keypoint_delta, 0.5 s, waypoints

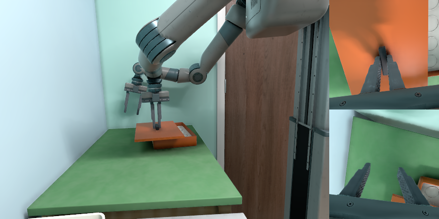R -208 185 1113, -24 97 -4, 96 25 13, 64. L -48 222 889, 0 100 0, 99 0 12, 15. Base. Camera 313, -1 16 99, 100 4 0

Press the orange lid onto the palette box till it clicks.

R500500500 L565505570485500500514500503 B500500500
